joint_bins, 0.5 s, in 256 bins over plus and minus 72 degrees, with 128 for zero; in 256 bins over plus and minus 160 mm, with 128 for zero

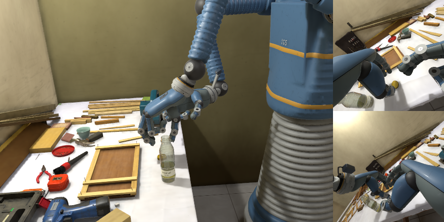R joints 97 -11 24 100 -14 76 59, 673 172 156, 33 91 -23, 94 -34 1, 80, tips 27 22 198, 42 128 200, 11 128 199, -18 65 107. L joints 118 -13 -12 96 -35 20 46, 769 247 95, 0 0 -100, -100 5 0, 54, tips 27 -35 198, 42 -115 199, 11 -115 199, -18 -65 107. Torso joints 316. Camera 848 1406 632, -9 -94 -34, -99 11 -7

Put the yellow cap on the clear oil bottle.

128 128 128 128 128 128 128 134 128 128 128 128 128 128 128 128 128 128 128 128 118 127 125 122 133 131 126 91 128 128 128 128 128 128 128 128 128 128 128 128 128
